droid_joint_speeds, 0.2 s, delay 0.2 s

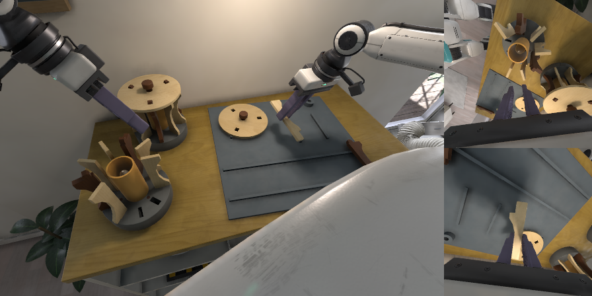R joints 87 90 -94 101 96 -64 -168, 444 -467 113, 30 18 -94, 2 98 19, 21. L joints 99 13 -89 70 115 -78 -16, 499 -57 235, -11 -41 -91, 94 25 -23, 23. Torso joints 379. Base. Head -32 50. Camera 135 -41 533, 54 -34 -77, -53 -85 0

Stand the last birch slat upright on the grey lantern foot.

[-0.07, -0.06, 0.08, 0.51, -0.31, 0.37, 0.03, 1.00, -0.14, 0.10, 0.14, -0.18, 0.25, 0.10, 0.28, 0.82, 0.002, 0.000, 0.000, 0.00, 0.00, 0.00]
